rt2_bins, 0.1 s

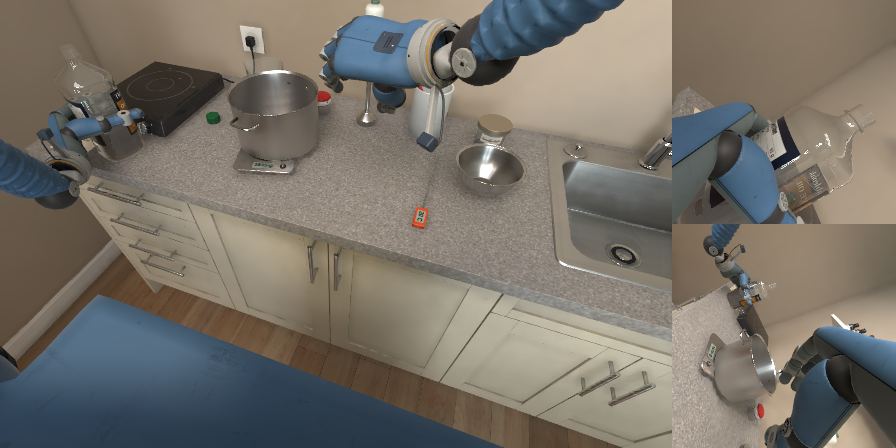R 740 211 274, 65 21 -73, 5 95 32, 77, tips 26 24 198, 37 126 199, 8 127 200, -22 127 193. L 704 911 125, 99 -14 0, -14 -99 0, 122, tips 27 14 197, 37 -135 199, 8 -132 200, -22 -137 194. Camera 94 35 622, 62 22 -75, 34 -94 0

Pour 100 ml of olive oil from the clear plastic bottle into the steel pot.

0 128 128 128 128 128 128 127 128 128 128 128 128 128 128 128 128 128 128 128 128 128 128 128 128 128 59 128 125 129 128 129 128 128 128 128 128 130 128
